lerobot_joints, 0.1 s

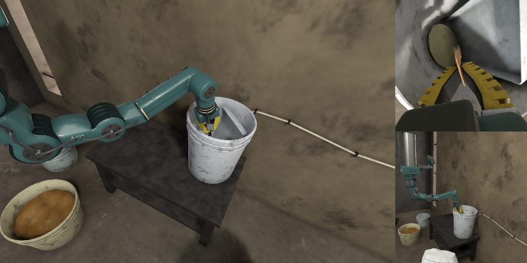R joints 29 16 56 40 3 -93 -76, 468 -314 296, 31 -10 -95, 69 -66 30, 0. Torso joints 22. Base. Camera -103 -479 829, 68 26 -69, 44 -89 10
{"j1.pos": 29.1, "j2.pos": 16.3, "j3.pos": 55.6, "j4.pos": 39.9, "j5.pos": 3.3, "j6.pos": -93.2, "j7.pos": -76.1, "grip.pos": 0, "t1.pos": 21.6, "forward.pos": 0.0, "left.pos": 0.0, "turn_left.pos": 0.0}

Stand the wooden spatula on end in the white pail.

{"j1.pos": 29.1, "j2.pos": 15.8, "j3.pos": 57.6, "j4.pos": 37.6, "j5.pos": 3.3, "j6.pos": -92.5, "j7.pos": -76.1, "grip.pos": 0, "t1.pos": 21.6, "forward.pos": -0.1, "left.pos": 0.0, "turn_left.pos": 0.0}
